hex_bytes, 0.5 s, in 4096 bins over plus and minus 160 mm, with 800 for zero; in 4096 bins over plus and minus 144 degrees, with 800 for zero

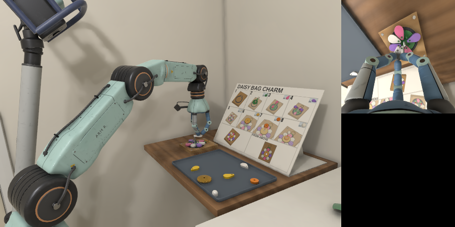R 104 308 980, 1 100 0, 51 0 86, 10, tips 0 -13 147, 11 7 147, -12 6 147. Base. Camera 390, -2 22 98, 100 7 0

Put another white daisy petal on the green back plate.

9139648008037FE535FFF800800800800800800800800800800800800
